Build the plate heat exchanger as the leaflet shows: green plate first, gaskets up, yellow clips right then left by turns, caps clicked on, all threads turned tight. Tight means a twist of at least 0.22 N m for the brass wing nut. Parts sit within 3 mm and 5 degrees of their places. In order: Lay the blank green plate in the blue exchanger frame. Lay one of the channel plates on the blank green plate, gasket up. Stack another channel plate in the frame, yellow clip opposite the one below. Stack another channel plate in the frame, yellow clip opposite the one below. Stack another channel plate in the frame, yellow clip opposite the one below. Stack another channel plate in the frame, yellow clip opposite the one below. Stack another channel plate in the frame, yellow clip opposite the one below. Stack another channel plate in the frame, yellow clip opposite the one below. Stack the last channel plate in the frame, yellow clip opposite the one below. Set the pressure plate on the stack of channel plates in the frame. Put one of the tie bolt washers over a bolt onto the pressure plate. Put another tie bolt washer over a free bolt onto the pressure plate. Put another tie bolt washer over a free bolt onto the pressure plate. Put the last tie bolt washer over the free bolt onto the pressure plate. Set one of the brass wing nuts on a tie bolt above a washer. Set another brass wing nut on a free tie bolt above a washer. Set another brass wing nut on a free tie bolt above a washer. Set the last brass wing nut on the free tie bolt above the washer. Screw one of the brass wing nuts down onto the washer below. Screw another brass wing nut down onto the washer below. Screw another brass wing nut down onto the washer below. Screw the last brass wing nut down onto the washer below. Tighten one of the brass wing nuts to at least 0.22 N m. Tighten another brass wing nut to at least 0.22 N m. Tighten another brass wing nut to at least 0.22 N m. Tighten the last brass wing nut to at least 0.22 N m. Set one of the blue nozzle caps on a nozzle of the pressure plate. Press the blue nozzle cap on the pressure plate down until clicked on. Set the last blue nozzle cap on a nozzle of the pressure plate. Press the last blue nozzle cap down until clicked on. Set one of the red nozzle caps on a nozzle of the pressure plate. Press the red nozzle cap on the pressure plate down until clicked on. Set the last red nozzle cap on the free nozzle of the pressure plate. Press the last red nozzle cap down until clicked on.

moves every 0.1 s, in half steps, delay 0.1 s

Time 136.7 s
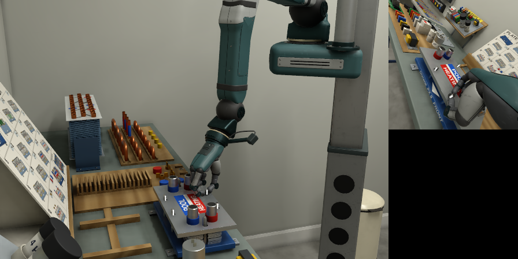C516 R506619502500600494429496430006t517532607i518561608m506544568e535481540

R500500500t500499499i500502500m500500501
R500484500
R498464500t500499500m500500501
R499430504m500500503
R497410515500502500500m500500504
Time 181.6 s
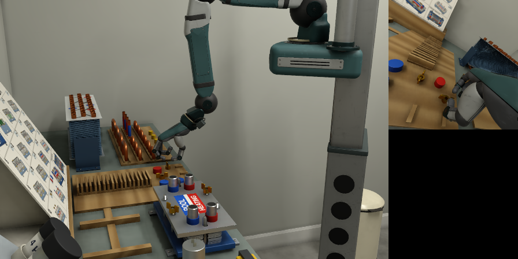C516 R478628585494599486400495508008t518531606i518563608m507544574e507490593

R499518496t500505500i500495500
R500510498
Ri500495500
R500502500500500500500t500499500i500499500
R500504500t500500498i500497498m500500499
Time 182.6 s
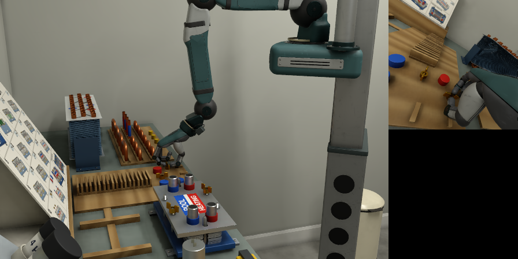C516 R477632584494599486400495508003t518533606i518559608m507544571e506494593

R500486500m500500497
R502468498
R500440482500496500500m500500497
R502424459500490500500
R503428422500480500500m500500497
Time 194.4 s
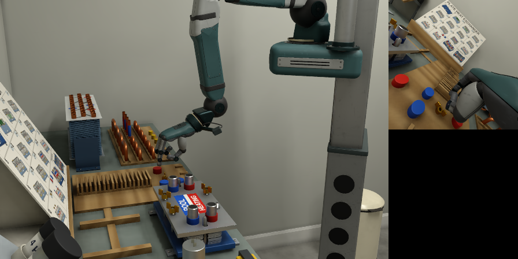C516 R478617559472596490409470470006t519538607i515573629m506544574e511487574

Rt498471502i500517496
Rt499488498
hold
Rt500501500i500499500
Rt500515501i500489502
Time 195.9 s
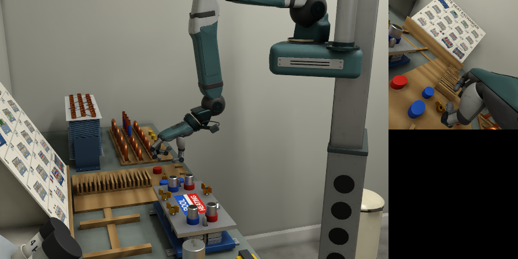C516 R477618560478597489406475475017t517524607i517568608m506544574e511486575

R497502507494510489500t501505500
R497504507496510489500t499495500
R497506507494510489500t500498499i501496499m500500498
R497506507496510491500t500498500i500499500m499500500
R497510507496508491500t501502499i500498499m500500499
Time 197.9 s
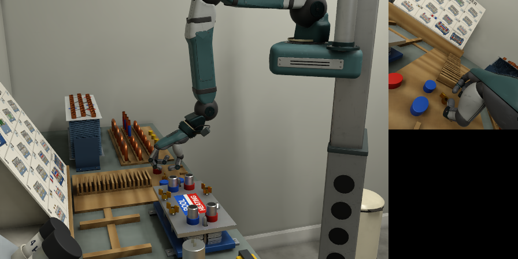C516 R476627562490598483401488490008t517531606i518563608m506543574e509490577

R497526494
R497518496t500505500i500495500
R500510500
Ri500495500
R500502500t500498499i500499499
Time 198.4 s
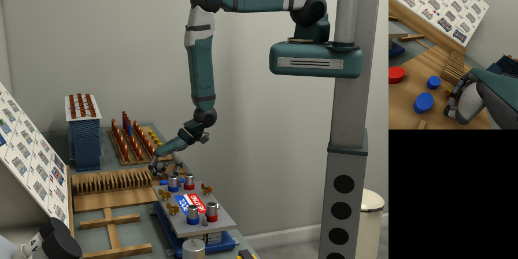C516 R476632561490598483401488489003t518534607i518560608m506543574e509496577

R500504500t501500498i501497498m500500499
Rt501503498i501495497m500500497
Rt500505498i501495498
Rm500500497
Rm500500497
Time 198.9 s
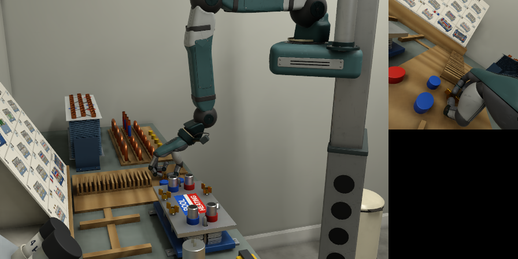C516 R476632561490598483401488489004t518533606i518560608m506544572e509496577

R500500500m500500497
R500486500m500500497
R502466498
R506438487500496500500m500500497
R514418469500492500500
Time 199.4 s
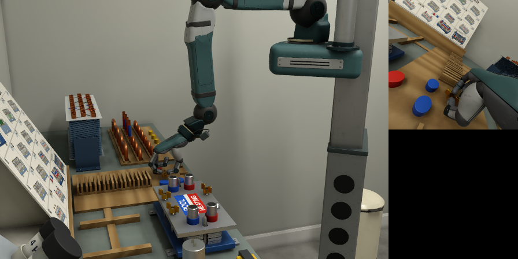C516 R476628560490598483401488489004t518533606i518560608m506544567e509493577

R529416439500484500500m500500497
R542426412500478500500
R550434399500472500500
R550438392500472500500m500501498
R552450390500472500500
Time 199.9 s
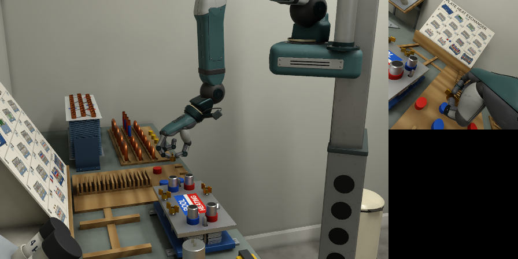C516 R485608542493598482405488472004t518533606i518560608m506544564e518474567

R555464385500472500500
R558482381500470500500
R560492378500470500500
R559498376500472498500
R559500376498472498500
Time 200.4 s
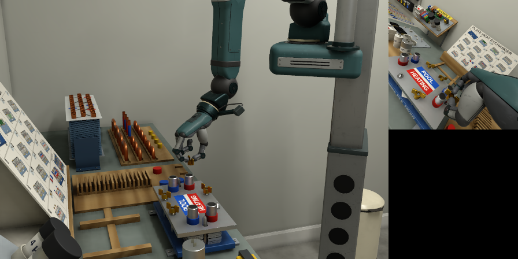C516 R498602513497598481415488448004t518533606i518560608m506545563e531467552

R560500376498474500500
R559504383498474500500
R549526405500480500500
R534550436500488500500
R518554468498494498500
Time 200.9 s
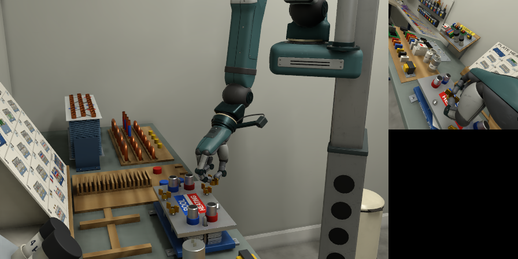C516 R511605486502598481428488432004t518533606i518560608m506545563e542471538

R506542489
R502522500498500500500
hold
hold
R500500500
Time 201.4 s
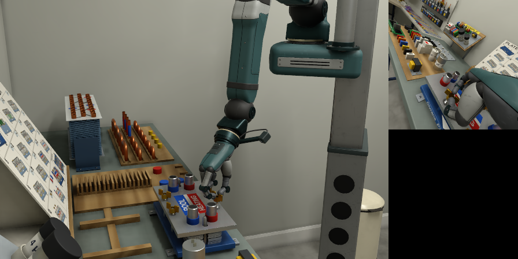C516 R513613483502598480429488431004t518533606i518560608m506545563e543480534

hold
R500504500496500503500
R500510502494500503500
R500516502
R500518500t500503498i501496498
R500514502t500501499i500499499
Rt500499500i500501500
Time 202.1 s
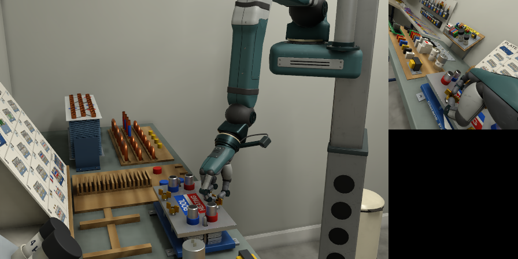C516 R513615483501598478429485431004t518533606i518560608m506545563e542483534

R500502500t500496501i500503500
hold
Rt500498500
Ri499502500m500499505
Ri499501500m500499506
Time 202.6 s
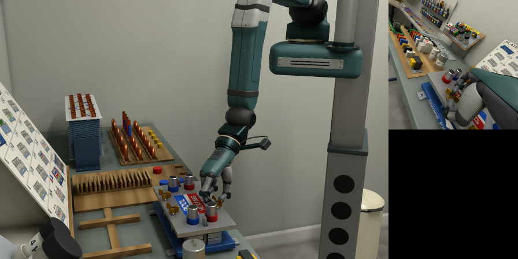C516 R513616483501598478429485431009t518530606i518563608m506545563e542484534

Rm500500506
Rm500500506
R498498500m500500506
hold
hold
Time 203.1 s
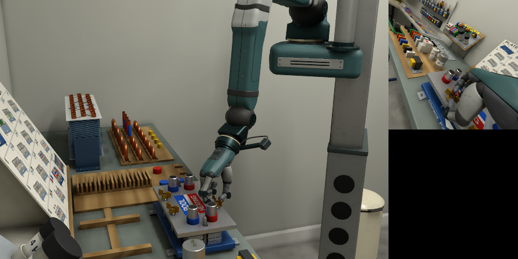C516 R513616483501598478429485431009t518530606i518564608m506543572e542484534

R500500500
hold
R500496500
R500486500
R500472500
R500458502
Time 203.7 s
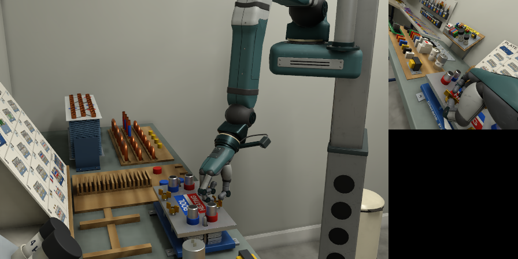C516 R512614483501598478429485431009t518530606i518564608m506543574e542483534

R500456502500500500500
R500464500
R500478500
hold
hold
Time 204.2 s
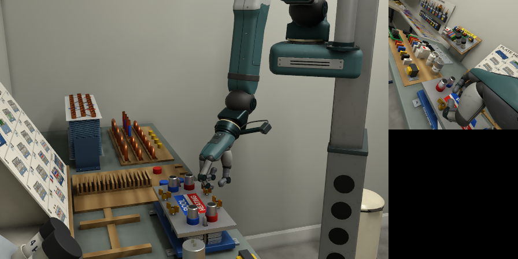C516 R512606483500597478429485431009t518530606i518564608m506543574e543475536

hold
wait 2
Rt512506503i500505503m500500505
Rt535523500i497535510m498511532
Rt545540489i505565500m496554551
Rt535553475i508565488m498598530
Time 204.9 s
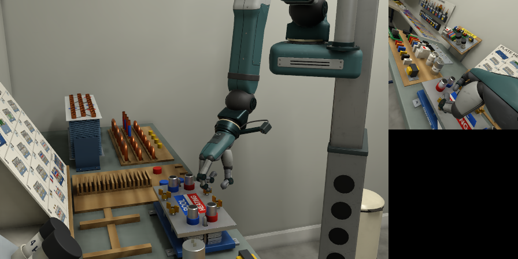C516 R512606483501598478429485431009t541542610i516584617m505546594e544475536

Rt508554467i508544480m500598495
Rt490539474i506518486
Rt492518485i503504496m501512491
Rt493503500i499490509m500495504
Rt497487509i492461526m499454520
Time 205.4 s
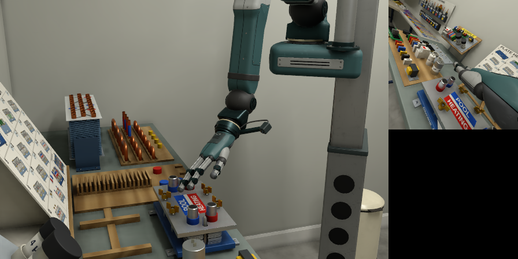C516 R512606483501598478429485431027t560602574i526640600m504648608e544475536

Rt489472514i491428526m500412501
Rt479459509i495421514m502408464
Rt468454497i499448502m503442453
Ri501475496
Ri500495499
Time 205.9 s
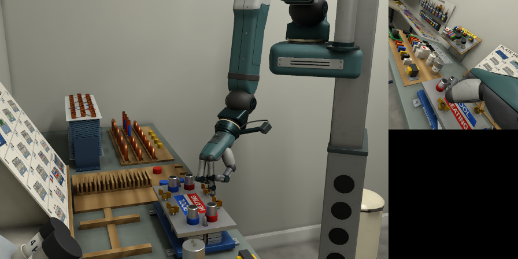C516 R512606483501598478429485431000t533556585i517555627m506545583e544475536

Rt495495498i500498500m500499494
Rt497498498i500496499m500500495
R498500500499496504500t498499499
R494500499500492510500
R490502500500488518500
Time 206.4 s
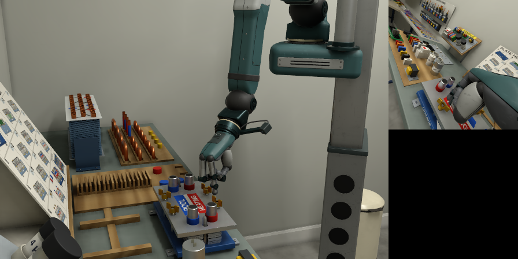C516 R512606483499597478430483430000t521545580i517549625m506543574e543475536

R487504498499484525500
R490514500499484525500
R490524500500488520500
R494530501500494512500
R498526498
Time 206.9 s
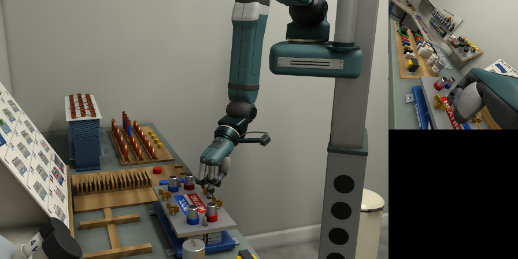C516 R509609483484596477443472423000t521545581i517548625m506543574e542480535

R500516500
hold
hold
hold
R505498513
R509498527
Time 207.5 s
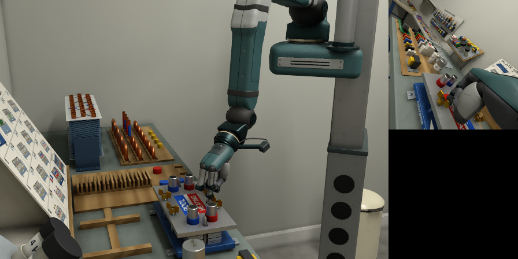C516 R509612483483596476443471423000t521545581i517548625m506543574e541484534

R516500531
R521500524
R533502510500496500500
R537502493500492500500
R533502473500492500500i501496499
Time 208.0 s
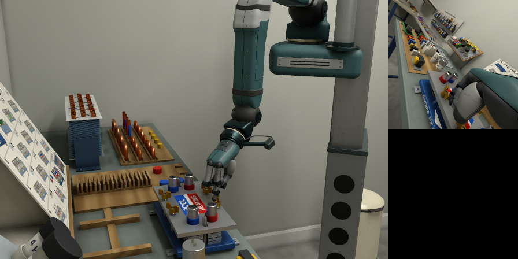C516 R514612488483596476444471422000t521545581i517550625m506543574e542483534

R520502457500492500500
R501500455
R482500461
R468498480500504500500i499504501
R460498502500506500500i499505502
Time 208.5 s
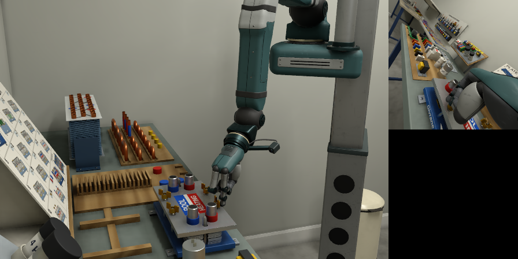C516 R515613479484596476448471420000t521544580i518543623m506543574e545484532

R466500525500508500500
R479500541500508500500i499503501
R499500545i499503501
R514500542
R529502525500498500500i500501500
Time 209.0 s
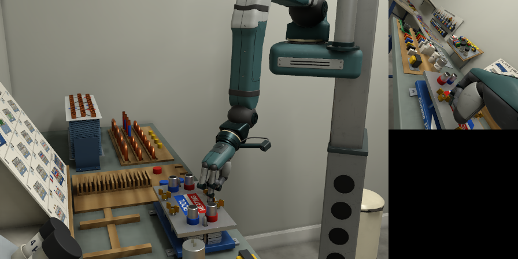C516 R510612486483596477443471423000t521544580i516552626m506543574e541483534

R539502503500494500500
R535502479500492500500i500497499
R527500462500492500500i500498499
R509500453500494500500
R490500457i500502501
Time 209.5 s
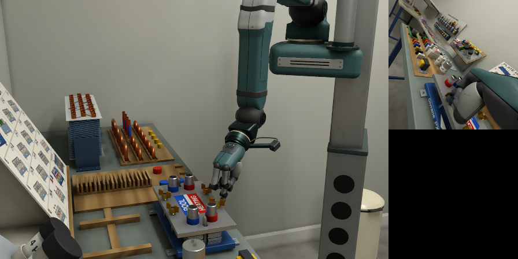C516 R517613484484596476447471420000t521544580i518546624m506543574e544483532

R472500473500502500500i499502501
R462498491500506500500i499502501
R464500515500508500500i499504501
R472500536500508500500i499505502
R491500547500506500500i499504501
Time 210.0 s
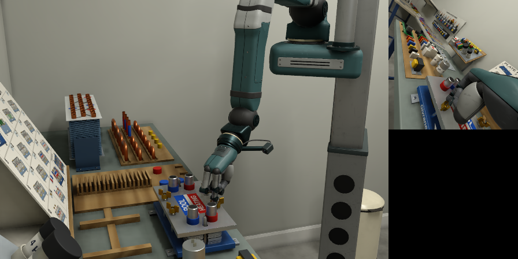C516 R510613481483596476445471422000t521544580i517546624m506543574e543484533

R507500546i500501500
R526500530i500497499
R537500511500496500500i500498500
R538500486500492500500i500497499
R528502468500490500500i501495499
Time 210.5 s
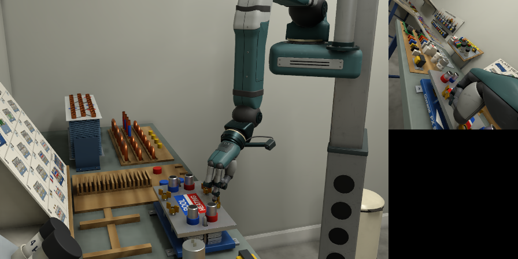C516 R514613488483596476444471422000t521544580i516553626m506543574e542483534

R515502452500492500500
R499500453
R477498466500500500500
R464498485498504500500i499503501
R463500509498508500500i499504502
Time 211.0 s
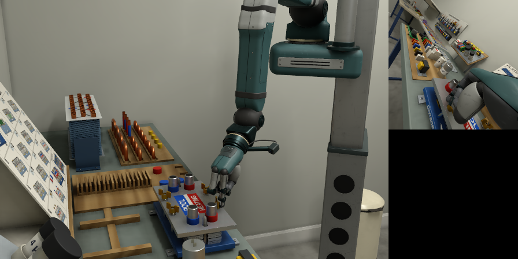C516 R514613479484596476447471420000t521544580i518544623m506543574e545484532

R469500530500508500500
R484502544500506500500i499505502
R501502547500504500500i499504501
R521502537500500500500
R535500522500496500500i500501500
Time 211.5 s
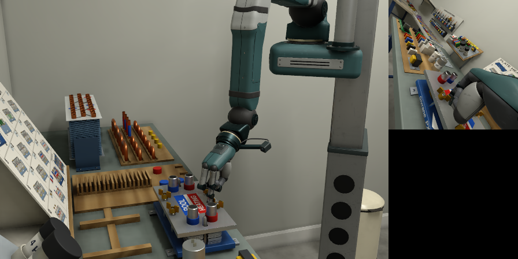C516 R510613487482596476443470423000t521544580i516553626m506543574e541484534

R536500499500494500500i500499500
R529502480500492500500i500497499
R521502463500492500500i500497499
R512502455500494500500
R497500462i499503501
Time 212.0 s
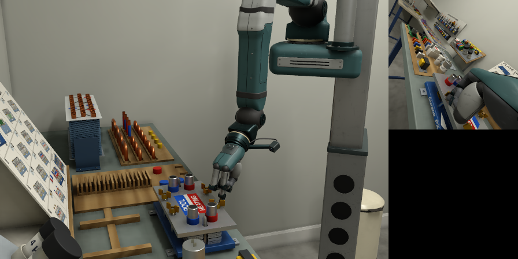C516 R517614485484596476447471420000t521544580i517547624m506543574e544484532

R486500470i499504501
R488500480i499504501
Ri499505502
R497500494i498508503
hold
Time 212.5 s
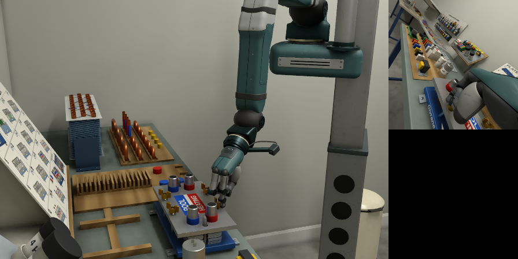C516 R515614480484596475448471420000t521544580i518542622m506543574e545485531

R498500498i499506502
R503500506i499506502
R511498514
R511486512i499506502
R502474508i500500501
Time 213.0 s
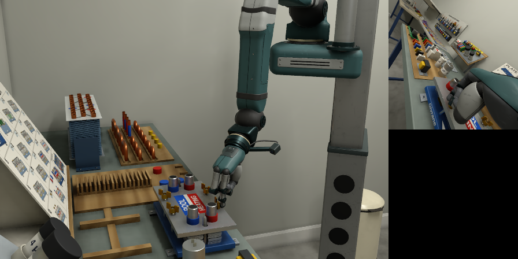C516 R517613481484596475448471420000t521544580i517548624m506543574e545485531

R478466510504504497500i500501501
R451468522507510495500i500499500
R421476534511516492500i500499500
R403490545514520489500
R393496549514522489500i500501500
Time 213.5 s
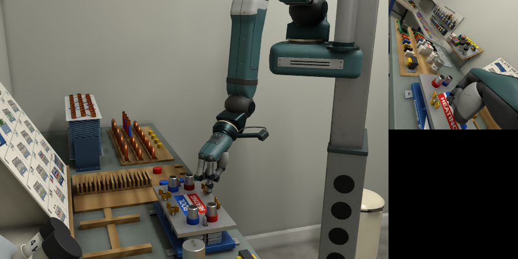C516 R506607487486597482440477423000t521544580i517547624m506543574e542477536

R395498549512522489500
R414508541511518492500
R439518530507512493500
R467526517506506497500
R487526507502502500500
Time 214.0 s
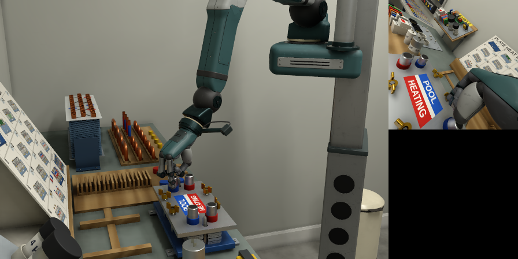C516 R486609497492599492428489432000t521544580i517548624m506543574e532477545

R497518505
R499508504
hold
hold
R499498486500498500500
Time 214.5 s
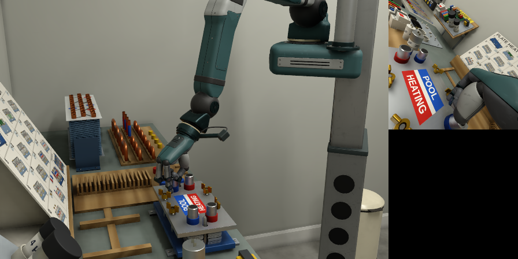C516 R485612497492599493427489432000t521544580i517548624m506543574e530481545

R501498471500496500500
R495500466
R490500467500498500500i499504502
R477500474i499504502
R467500486500502500500
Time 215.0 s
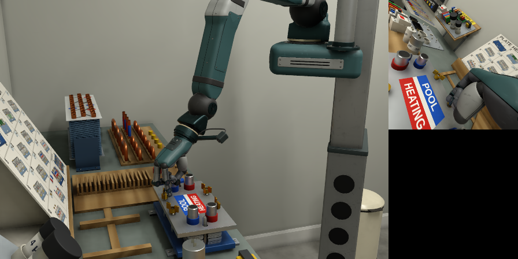C516 R483612491493599493429490430000t521544580i518545623m506543574e531482543

R465500509500506500500
R473500530498508500500i499503501
R488500545498508500500i499503501
R503500546500506500500
R523500536
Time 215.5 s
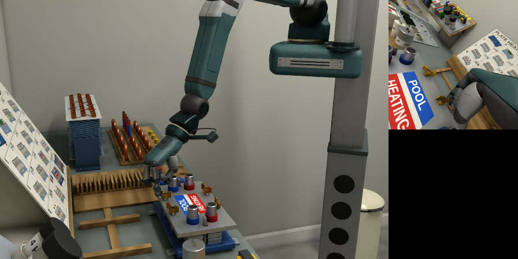C516 R477612496492599493425489434000t521544580i517550625m506543574e529483546

R536502519500498500500
R538502495500494500500
R531500472502492500500
R516500456500490500500i501496499
R500500449i500497499
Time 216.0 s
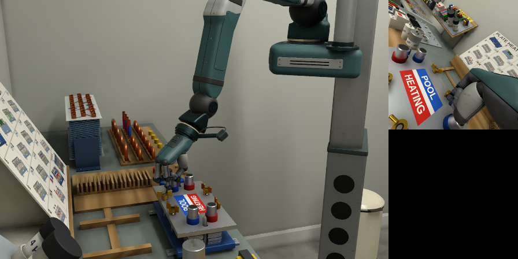C516 R484612496493599493427490432000t521544580i517548625m506543574e530481545

R480500461
R465500476500502500500i500502501
R462500503500504500500
R468500525500508500500i499504501
R482500542500508500500
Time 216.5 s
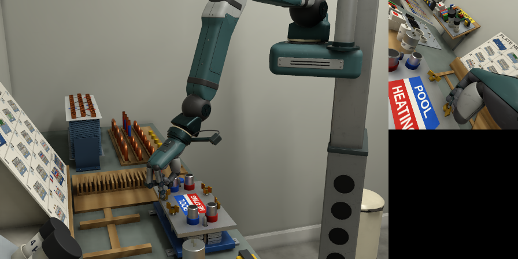C516 R479613491492599493428490432000t521544580i518545624m506543574e530484544

R499500547500506500500i499503501
R518500541i499504501
R534500526500500500500
R539500501500496500500
R534500477500492500500
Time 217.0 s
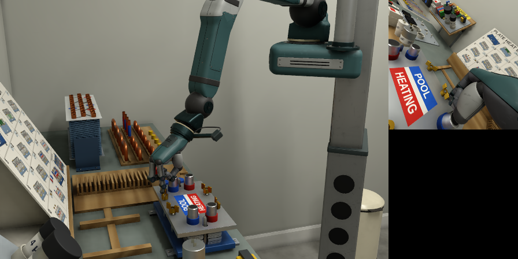C516 R481613499492599493425489434000t521544580i517550625m506543574e528482547

R521500461500492500500
R505500454500492500500
R484500458500496500500i499503501
R470500469500500500500
R462500495500504500500i499504501
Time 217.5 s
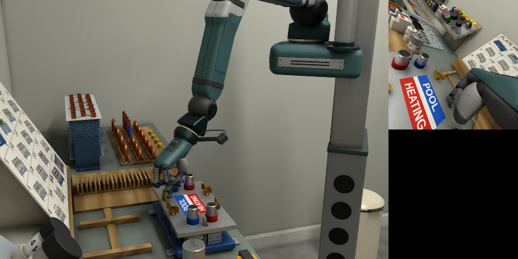C516 R483613491493599493429490431000t521544580i518545623m506543574e531483543

R463498519500506500500i499505502
R477498537498508500500
R495500546498508500500
R514502542i499503501
R528502531502500500500
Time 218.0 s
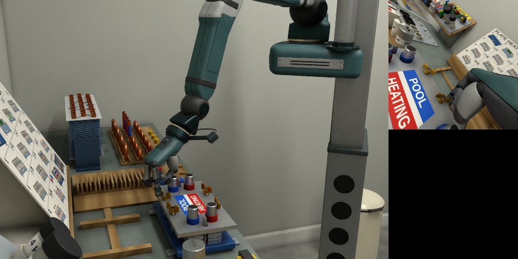C516 R478613497492599493425489435000t521544580i517551625m506543574e528484546

R536500507502496500500i500499500
R538500485500492500500i500498500
R526500464500492500500
R510500449500492500500i500498499
R488500451i500499500
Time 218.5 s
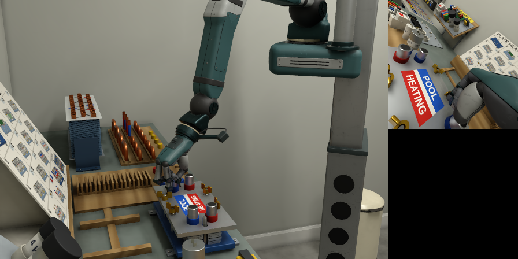C516 R484613496492599493428490432000t521544580i517547624m506543574e530482545

R472500463
R464500485500502500500
R467500506498506500500i499505502
R474500525498506500500
R484502536500506500500i499505502
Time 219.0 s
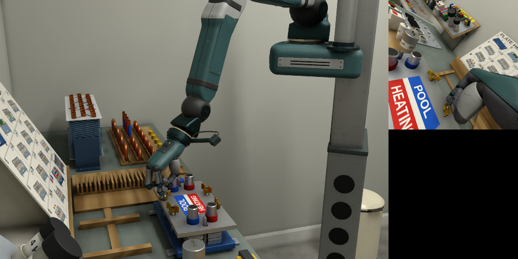C516 R479613491492599493427489432000t521544580i518545624m506543574e530485544

R497502539500504500500i499505502
R509502535500504500500
R509500525
hold
hold
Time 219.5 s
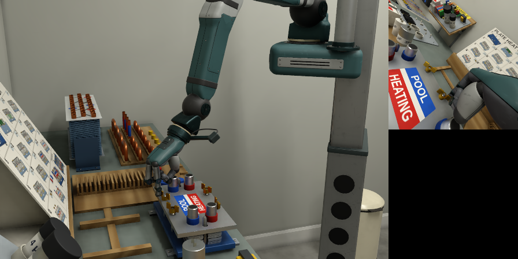C516 R478613497492599493425489435000t521544580i516554626m506543574e528483546

R503502504i500496499
Ri501495499
R497502494i501494498
R489498486
R491488487500498500500
